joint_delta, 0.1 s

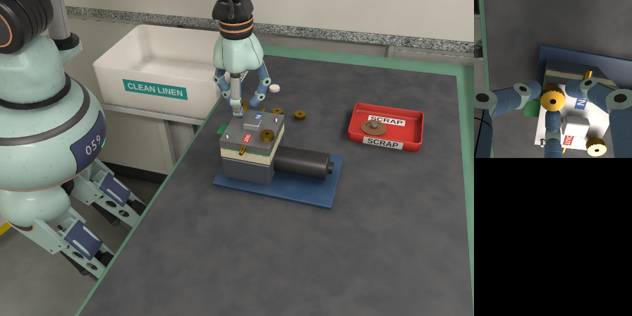R joints -1 16 115 0 40 26, 417 4 135, 0 0 -100, 90 -44 0, 30, tips 0 -23 146, 20 12 146, -20 12 146. Torso joints 258. Base. Camera 595 -674 603, -21 73 -66, 97 23 -6

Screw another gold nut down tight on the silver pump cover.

R501500499502501223501t500501500i499500500m500500500 B500500500
